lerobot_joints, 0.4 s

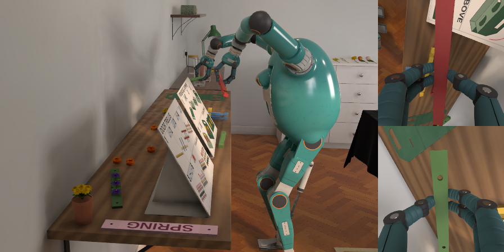R joints 85 93 -74 112 -104 68 70, 511 -399 173, 42 -13 -90, -81 39 -44, 16, tips 0 -16 144, 12 17 146, -12 17 146. L joints 130 73 -97 139 -90 64 105, 380 117 243, 39 -14 -91, 91 22 36, 16, tips 0 17 145, 12 -17 146, -12 -17 146. Torso joints 468. Base. Camera 408 2206 582, 6 -96 -27, -100 -7 1
{"right_j1.pos": 85.5, "right_j2.pos": 93.0, "right_j3.pos": -73.9, "right_j4.pos": 112.4, "right_j5.pos": -103.6, "right_j6.pos": 67.9, "right_j7.pos": 69.7, "right_grip.pos": 13, "right_thumb_x.pos": 0.0, "right_thumb_y.pos": -16.5, "right_thumb_z.pos": 144.1, "right_index_x.pos": 11.5, "right_index_y.pos": 16.6, "right_index_z.pos": 145.7, "right_middle_x.pos": -11.5, "right_middle_y.pos": 16.6, "right_middle_z.pos": 145.7, "left_j1.pos": 129.9, "left_j2.pos": 73.3, "left_j3.pos": -96.6, "left_j4.pos": 138.6, "left_j5.pos": -90.1, "left_j6.pos": 64.3, "left_j7.pos": 105.0, "left_grip.pos": 13, "left_thumb_x.pos": 0.0, "left_thumb_y.pos": 16.8, "left_thumb_z.pos": 145.0, "left_index_x.pos": 11.5, "left_index_y.pos": -16.6, "left_index_z.pos": 145.8, "left_middle_x.pos": -11.5, "left_middle_y.pos": -16.7, "left_middle_z.pos": 145.8, "t1.pos": 468.2, "forward.pos": 0.0, "left.pos": 0.0, "turn_left.pos": 0.0}

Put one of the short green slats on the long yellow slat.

{"right_j1.pos": 85.5, "right_j2.pos": 92.8, "right_j3.pos": -74.0, "right_j4.pos": 112.3, "right_j5.pos": -103.6, "right_j6.pos": 68.0, "right_j7.pos": 69.7, "right_grip.pos": 1, "right_thumb_x.pos": 0.0, "right_thumb_y.pos": 4.5, "right_thumb_z.pos": 134.2, "right_index_x.pos": 11.5, "right_index_y.pos": -1.5, "right_index_z.pos": 138.5, "right_middle_x.pos": -11.5, "right_middle_y.pos": -0.5, "right_middle_z.pos": 138.7, "left_j1.pos": 129.8, "left_j2.pos": 73.4, "left_j3.pos": -96.6, "left_j4.pos": 138.6, "left_j5.pos": -90.1, "left_j6.pos": 64.2, "left_j7.pos": 104.9, "left_grip.pos": 1, "left_thumb_x.pos": 0.0, "left_thumb_y.pos": -0.9, "left_thumb_z.pos": 137.4, "left_index_x.pos": 11.5, "left_index_y.pos": -1.5, "left_index_z.pos": 139.8, "left_middle_x.pos": -11.5, "left_middle_y.pos": -2.6, "left_middle_z.pos": 140.7, "t1.pos": 468.3, "forward.pos": -4.6, "left.pos": -9.3, "turn_left.pos": -1.2}
